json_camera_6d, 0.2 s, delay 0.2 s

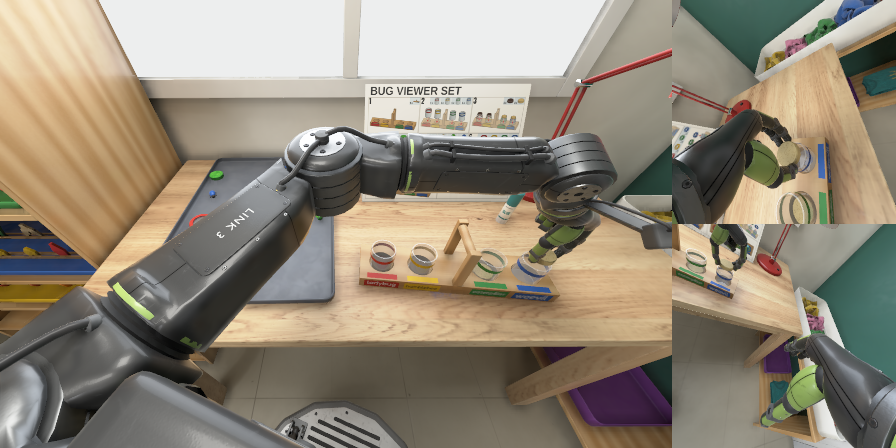R 496 246 138, 0 71 71, 47 -62 62, 96, tips 15 -12 123, 21 106 124, 4 106 125, -13 107 122, -28 104 102. L 385 52 449, 2 71 71, -92 28 -26, 33, tips 15 -22 124, 24 -69 126, 6 -70 125, -10 -43 56, -22 -41 51. Base. Head 20 45. Camera 1191, 0 -71 -71
{"right": {"position": [0.496, 0.246, 0.138], "rotation": [-0.882, -0.332, 0.334, 0.471, -0.624, 0.624], "gripper": 0.096, "thumb": [0.015, -0.012, 0.123], "index": [0.021, 0.106, 0.124], "middle": [0.004, 0.106, 0.125], "ring": [-0.013, 0.107, 0.122], "little": [-0.028, 0.104, 0.102]}, "left": {"position": [0.385, 0.052, 0.449], "rotation": [0.388, 0.648, -0.656, -0.922, 0.284, -0.264], "gripper": 0.033, "thumb": [0.015, -0.022, 0.124], "index": [0.024, -0.069, 0.126], "middle": [0.006, -0.070, 0.125], "ring": [-0.010, -0.043, 0.056], "little": [-0.022, -0.041, 0.051]}, "base": [0.000, 0.000, 0.000], "head": [0.348, 0.783]}

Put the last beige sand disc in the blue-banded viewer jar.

{"right": {"position": [0.496, 0.245, 0.138], "rotation": [-0.882, -0.333, 0.333, 0.471, -0.624, 0.623], "gripper": 0.096, "thumb": [0.015, -0.012, 0.123], "index": [0.021, 0.106, 0.124], "middle": [0.004, 0.106, 0.125], "ring": [-0.013, 0.107, 0.122], "little": [-0.028, 0.104, 0.102]}, "left": {"position": [0.385, 0.061, 0.456], "rotation": [0.387, 0.647, -0.657, -0.922, 0.284, -0.264], "gripper": 0.018, "thumb": [0.016, -0.033, 0.122], "index": [0.023, -0.063, 0.124], "middle": [0.006, -0.064, 0.124], "ring": [-0.011, -0.043, 0.056], "little": [-0.021, -0.041, 0.051]}, "base": [0.000, 0.000, 0.000], "head": [0.347, 0.784]}
